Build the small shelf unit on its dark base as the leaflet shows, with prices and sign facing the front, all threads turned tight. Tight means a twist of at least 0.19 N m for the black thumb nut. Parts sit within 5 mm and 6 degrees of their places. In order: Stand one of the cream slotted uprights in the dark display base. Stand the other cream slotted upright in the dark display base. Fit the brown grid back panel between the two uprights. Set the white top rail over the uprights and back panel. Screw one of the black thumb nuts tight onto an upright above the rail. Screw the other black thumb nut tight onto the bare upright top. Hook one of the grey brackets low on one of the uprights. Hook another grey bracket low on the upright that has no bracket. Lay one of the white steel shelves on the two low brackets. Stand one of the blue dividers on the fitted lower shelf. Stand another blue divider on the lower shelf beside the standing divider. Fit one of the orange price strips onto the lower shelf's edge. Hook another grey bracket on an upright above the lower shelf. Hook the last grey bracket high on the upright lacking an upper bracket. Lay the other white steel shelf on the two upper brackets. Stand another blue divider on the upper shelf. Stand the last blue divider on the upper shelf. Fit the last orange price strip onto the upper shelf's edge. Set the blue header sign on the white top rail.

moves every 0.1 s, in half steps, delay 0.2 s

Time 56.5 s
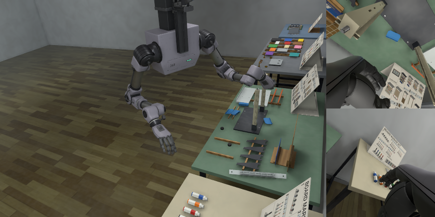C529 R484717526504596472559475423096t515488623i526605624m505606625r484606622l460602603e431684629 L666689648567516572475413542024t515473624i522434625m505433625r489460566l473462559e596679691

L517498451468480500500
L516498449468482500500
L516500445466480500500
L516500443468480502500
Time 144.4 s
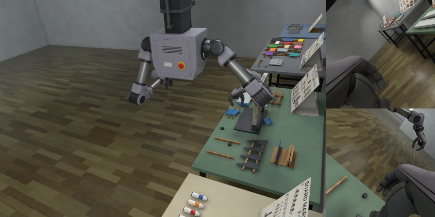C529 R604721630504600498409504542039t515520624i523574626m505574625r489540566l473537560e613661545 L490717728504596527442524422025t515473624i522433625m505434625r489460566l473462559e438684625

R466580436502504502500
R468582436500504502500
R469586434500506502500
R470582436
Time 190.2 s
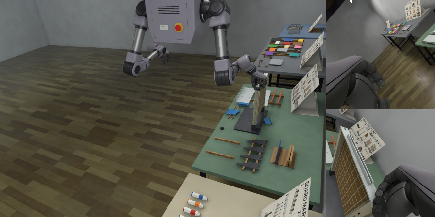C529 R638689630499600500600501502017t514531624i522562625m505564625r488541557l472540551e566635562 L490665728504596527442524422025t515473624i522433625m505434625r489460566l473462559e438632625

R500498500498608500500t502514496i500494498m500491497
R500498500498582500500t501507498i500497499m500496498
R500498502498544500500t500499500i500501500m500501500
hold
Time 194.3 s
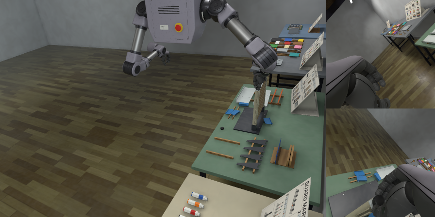C529 R638689630500600498503502600017t514531624i522563625m505564625r489540562l473537556e608607539 L490665728504596527442524422025t515473624i522433625m505434625r489460566l473462559e438631625

R502498502500608498500
R502500502500608498500t503516495m500492497r500501498l500501498
R502500500498608498500
R500498500498608498500t503515496i500494498r500501498l500501498
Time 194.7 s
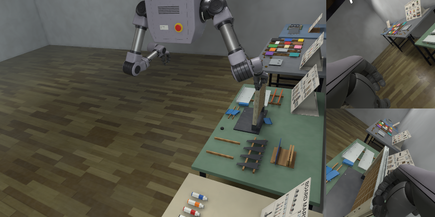C529 R638689630499600499571501570017t514531624i522563625m505563625r488541558l473537554e583622543 L490665728504596527442524422025t515473624i522433625m505434625r489460566l473462559e438632625

R500498500498610498500
R500500502498610498500t503514496m500493497r500501499l500501499
R500498502498610498500
R500498500498610500500t503513496r500501500l500501499
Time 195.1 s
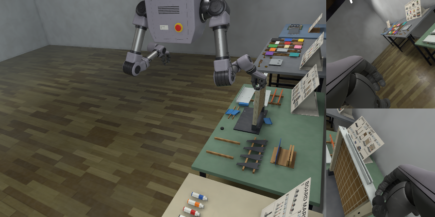C529 R638689630499600500600501500017t514531624i522563625m505563625r488542556l473539552e566635562 L490665728503596527442524422025t515473624i522433625m505434625r489460566l473462559e438632625

R500498500498606500500t502511497i500495499m500494498
R500498500496576500500t501505499i500498500m500498499
R500498500498540500500t501500500i500501500m500501500r500499500l500499501
R498498498498514500500t501500500
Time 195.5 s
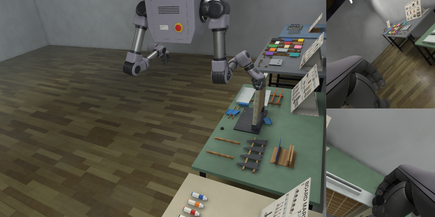C529 R638689630500600501572501430017t514531624i522563625m505564625r488543556l472540551e568641583 L490665728504596527442524422025t515473624i522433625m505434625r489460566l473462559e438632625

Rt501500500i500501500
Rt501499500m500501500
Rt501498500i500502500m500503500
Rt501493499i501506499m500506500r500500502l500500501
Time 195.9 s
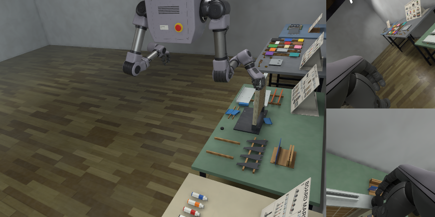C529 R638688630500600500558500418021t514529624i522565625m505565625r488542556l473539552e570641588 L490665728504596527442524422025t515473624i522433625m505434625r489460566l473462559e438631625

Rt501492500i501508500m500506500r500499505l500499504
Rt500495500i500505500m500505500r500499505l500499505
R502500500500498500500r500499506l500499505
R502502500500466500500r500499505l500500504
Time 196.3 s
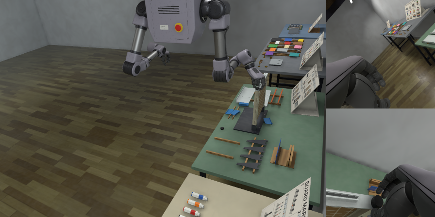C529 R638688630500600500558500418032t515523624i523571625m505570625r488542558l473538553e570641588 L490665728504596527442524422025t515473624i522433625m505434625r489460566l473462559e438631625

R502502498500424500500r500499504
R498502496500400502500
R500500498500394500500
R502498502502392500500
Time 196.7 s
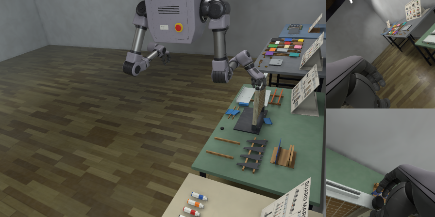C529 R638689630500600499577500436036t515521624i523572625m505573625r489540565l473538559e567641582 L490665728504596527442524422025t515473624i522433625m505434625r489460566l473462559e438632625

R500498502502394500500
R500498500502392500500
R498500500502392500500
R498500502502392500500
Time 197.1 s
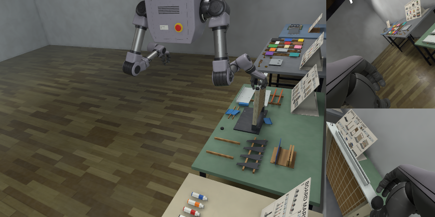C529 R638689630499600499600501507036t515521624i523572625m505573625r489540566l473538559e567635562 L490665728504596527442524422025t515473624i522433625m505434625r489460566l473462559e438631625

R496498504504394502500
R489500509504392504500i500496500
R481500517504394506500i499494500
R471500518505392508500i499494499
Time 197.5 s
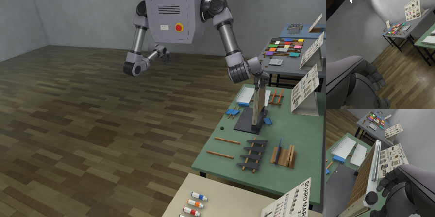C529 R640689627502600497566501575038t515521624i523577626m505573625r489540566l473538559e585621542 L492665727504596527442524422025t515473624i522433625m505434625r489460566l473462559e438631625

R461502515505398510500i500497499
R486504499500422504500t501504500i500496500m500499501
R498500502500462502500t501505500m500497501
Ri500497500m500496500
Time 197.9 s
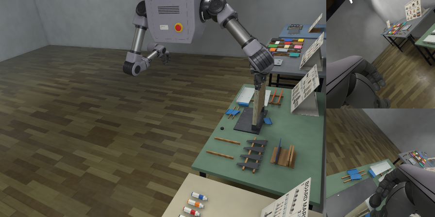C529 R638689630501600499499501600034t514521624i523570625m505571624r489540566l473538559e609606539 L490665728504596527442524422025t515473624i522433625m505434625r489460566l473462559e438631625

R500500498500498502500t500504500i500495500m500495500
R502500500t500504500m500495500
Rt500504500i500496500m500495500
Rt500499500i500495500m500495500
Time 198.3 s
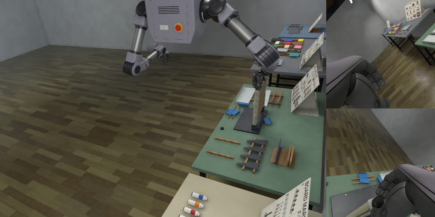C529 R637689630500600499482501598025t515526624i522566625m505567625r489540566l473538559e613604541 L490665728504596527442524422025t515473624i522433625m505434625r489460566l473462559e438632625

Rt500499500i500499500m500495500
Ri500501500m500498500
Rt501510498i500497499m500499499
Rt501517496i499493498m500496498r500500497l500500497
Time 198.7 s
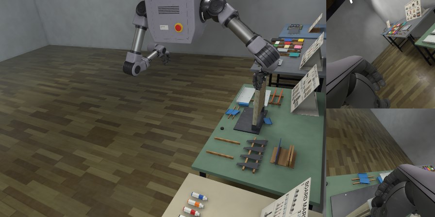C529 R638689630500600499482501598020t515526625i522562626m505561626r489540566l473538559e613604541 L490665728504596527442524422025t515473624i522433625m505434625r489460566l473462559e438632625

Rt501512497i500494498m500496498
Rt501512497i499494498m500495498r500500497
Rt501513496i499493498m500494497r500500497l500500498
Rl500500498
Rr500500497l500500498
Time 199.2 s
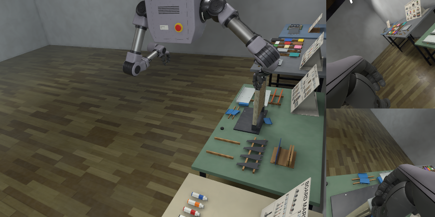C529 R638689630500600499482501598018t515529624i522562625m505561625r489540562l473538556e613604541 L490665728504596527442524422025t515473624i522433625m505434625r489460566l473462559e438632625

Rm500495498r500501497l500501498
R500500500500524500500t502520494i499490497m500492497l500501498
R500500500500562500500t502522493i499489496m500490496r500501498l500501498
R498498500502572500500t503525492i499488496m500489495r500501498l500501498
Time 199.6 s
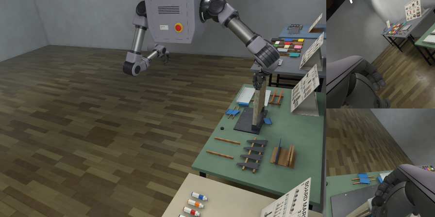C529 R638689630500600499484501599017t515529624i522562625m505561625r488540559l473538554e613604541 L490665728504596527442524422025t515473624i522433625m505434625r489460566l473462559e438632625

R500498500502546498500t506528490i499487496m500487494
R502498500t509531488i499486495m500485493r500501499l500501499
Rt509532487i499485494m500484492r500501499
hold
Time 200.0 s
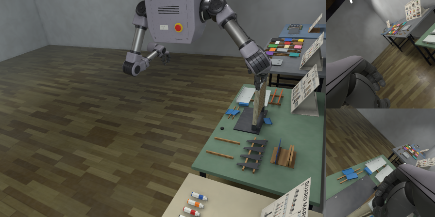C529 R638689630500600500522500598016t512530624i522561625m505562625r488542556l472540551e602609538 L490665728504596527442524422025t515473624i522433625m505434625r489460566l473462559e438632625

R502500500500516500500
R502500500498556500500
R500500500500578500500
R498498502500554500500
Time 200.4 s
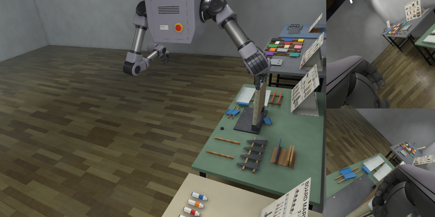C529 R638689630500600500530500595016t512530624i522560625m505562625r488543556l472540551e600611538 L491665728504596527442524422025t515473624i522433625m505434625r489460566l473462559e438632625

hold
hold
hold
R502500498500546498500t509531487m500482492
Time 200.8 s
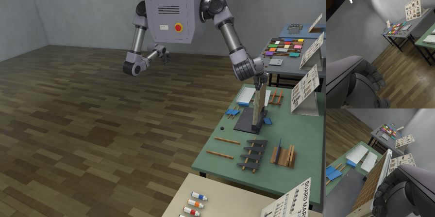C529 R638689630499600499558501581015t513530624i521558624m505563625r488543556l472540551e588619540 L490665728504596527442524422025t515473624i522433625m505434625r489460566l473462559e438632625

R502500498500582498500
R498498500500564500500
R502498498500526500500t505530487i499490496m500482491
Rt498525489i499491497m500483492
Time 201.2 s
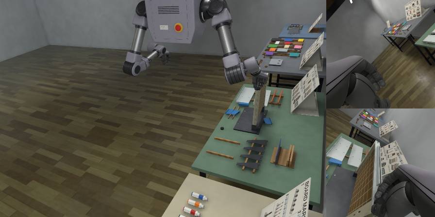C529 R637689630500600500583500556011t518533624i521556623m505562625r488543556l472540551e578625545 L490665728503596528442524422025t515473624i522433625m505434625r489460566l473462559e438632625

Rm500485493
Rt498516492
Rt497507497i500496498m500491495r500499502l500499502
Rt494489503i501508501m500504499r500498506l501498505
Rt492477504i501513501m500512500r500499507l500499506
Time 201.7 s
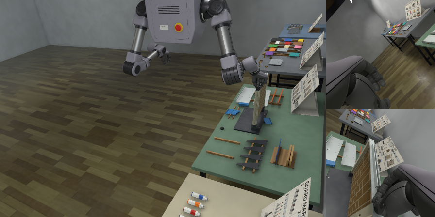C529 R638688631500600501586500552000t523545620i521554624m505559625r488543556l472540551e575627548 L490665728504596527442524422025t515473624i522433625m505434625r489460566l473462559e438632625

Rt492474504i501514501m500513500r500500507l500499505
Rt491473504i501511501m500510501r500499505l500499504
Rt492481501m500503501
Rt498497500
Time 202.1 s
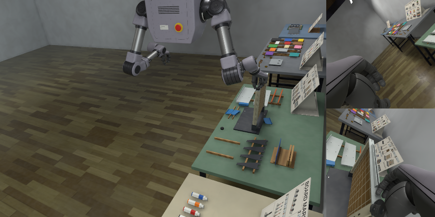C529 R638688630500600500586500551030t517525624i522568625m505571625r489541564l473538558e575627548 L490665728504596527442524422025t515473624i522433625m505434625r489460566l473462559e438631625

Rt501504500m500499500
hold
Rt502504500
Rt501502500
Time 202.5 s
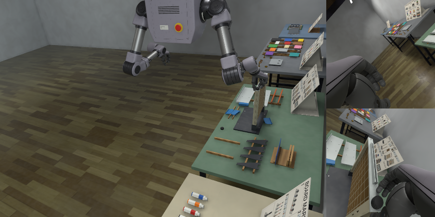C529 R638688630500600500586500552039t514519624i523572625m505572626r489540566l473537559e575627548 L490665728504596527442524422025t515473624i522433625m505434625r489460566l473462559e438632625

hold
R500500500498494500500
R500500500498462500500
R500500502500426500500
R500500500500408500500
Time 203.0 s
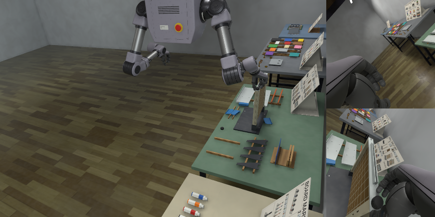C529 R638688630500600500585500553036t515521624i523572625m505572625r489540566l473537559e576627547 L490665728504596527442524422025t515473624i522433625m505434625r489460566l473462559e438632625

R498500500500404502500
R498500500500404502500
R500498498502410502500m500501500
R498498502502444502500
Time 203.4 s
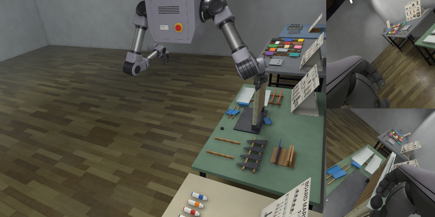C529 R638689630501600499540501591036t515521624i523573625m505572625r489540566l473537559e594615539 L490665728504596527442524422025t515473624i522433625m505434625r489460566l473462559e438631625

hold
R498502500500496502500m500502500
Rt500502500i500498500m500499500
Rt500505500i500495500m500495500
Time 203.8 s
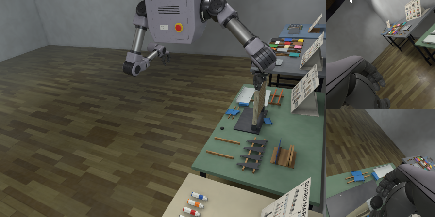C529 R638688630501600499498501600036t515521624i523573625m505572625r489540566l473537559e609606539 L491665728504596527442524422025t515473624i522433625m505434625r489460566l473462559e438632625

Rt500505500
Rt500505500i500495500m500495500
Rt500504500i500495500m500495500
Rt500504500i500495500m500495500
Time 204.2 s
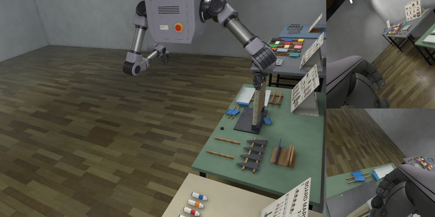C529 R638688630500600499498501600028t515525624i522568625m505569625r489540566l473537559e609606539 L490665728504596527442524422025t515473624i522433625m505434625r489460566l473462559e438632625

Rt500499500i500495500m500495500
Ri500495500m500495500
Ri500500499m500495500
Rt500507498i500498499m500499499
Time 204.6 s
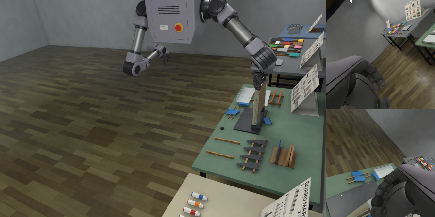C529 R638688630500600499498501600021t515527625i522563626m505562625r489540566l473537559e609606539 L490665728504596527442524422025t515473624i522433625m505434625r489460566l473462559e438632625

Rt501515497i500495499m500497498r500501498l500500498
Rt501516496i499493498m500496497r500500497
Rr500500497l500500497
Ri499492498m500494498r500500497
Rr500500497l500500498
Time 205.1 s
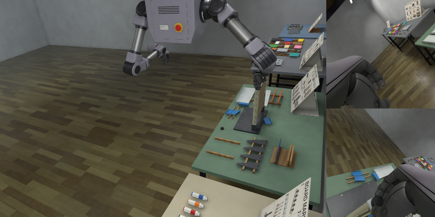C529 R638688630500600499498501600018t515529624i522562625m505562625r489540563l473537558e609606539 L490665728504596527442524422025t515473624i522433625m505434625r489460566l473462559e438632625

Rr500500497l500500498
hold
R500500500500506500500t502516496i499491497m500493497r500501497l500501498
R500500500500540500500t502522493i499488496m500490496l500501498
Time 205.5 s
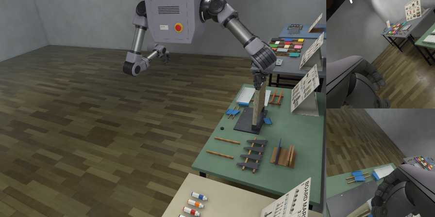C529 R638688630500600500498500600018t515529624i522562626m505561625r489540560l473537555e609606539 L490665728504596527442524422025t515473624i522433625m505434625r489460566l473462559e438632625

R500500500500574500500t503523492m500490495r500501498l500501498
R498500502500562500500t504526490i499487495m500489494r500501499l500501498
R500498502500530498500t507529489i499486495m500487494r500501499
R504498500500508498500t509531487i499486494m500485492r500501499l500501499
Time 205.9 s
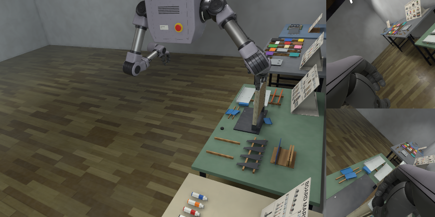C529 R637689630499600499531501595016t511530624i522560625m505561625r488541557l473538553e601610538 L490665728504596527442524422025t515473624i522433625m505434625r489460566l473462559e438632625

Rt510532487m500485493r500501499l500501499
hold
Rt511532487
hold
hold
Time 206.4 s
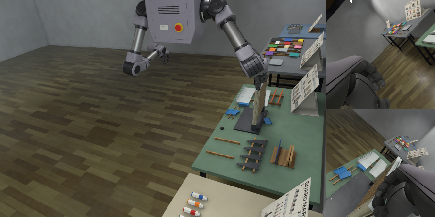C529 R638689630500600500537500593016t511530624i522560625m505561625r488543556l472540551e596613538 L490665728504596527442524422025t515473624i522433625m505434625r489460566l473462559e438632625

hold
Rt512532487i499486495
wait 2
R502498500500546500500
R502498500500582500500
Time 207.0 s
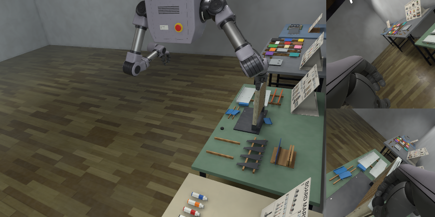C529 R638689630500600500537500593016t512530624i522560625m505561625r488543556l472540551e596613538 L490665728504596527442524422025t515473624i522433625m505434625r489460566l473462559e438632625

R498498502500564500500
R502498500500528498500
Rt503527488i499489496m500482491
Rt498524489i499488495m500479490
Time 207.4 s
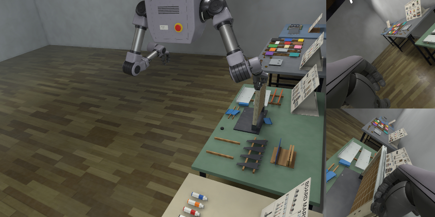C529 R638688630499600500569501572009t522535623i521556624m505562625r488543556l472540551e584621542 L490665728504596527442524422025t515473624i522433625m505434625r489460566l473462559e438632625

Rt495513494i499490496m500486494
Rt496512495
Rt496503499i500496498m500495497r500499502l500499502
Rt493484505i501509501m500508500r500499505l501498505
Rt492471506i501512501m500516501r500496507l500499506
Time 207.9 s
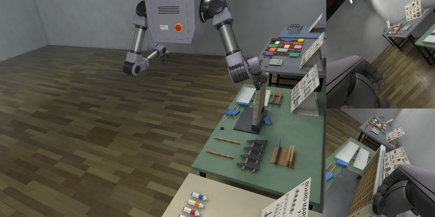C529 R638688631500600500571500571000t525549619i521555624m505556624r488543556l472540551e582622543 L490665728504596527442524422025t515473624i522433625m505434625r489460566l473462559e438632625

Rt491468506i501516501m500518501r500498508l500500506
Rt489465505m500511501l500499504
Rt488467503
Rt491480500i500503500
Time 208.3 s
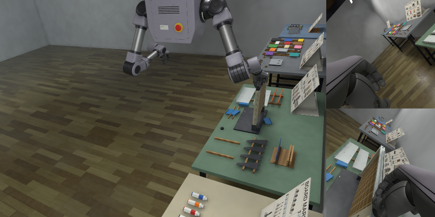C529 R638688632501600501571499571015t523539621i522568625m505571625r489539563l473538557e582623543 L490664729504596528442525422025t515473624i522433625m505434625r489460566l473462559e438631625

Rt500501500i500501500
R500500500t503510500
hold
Rt502506500
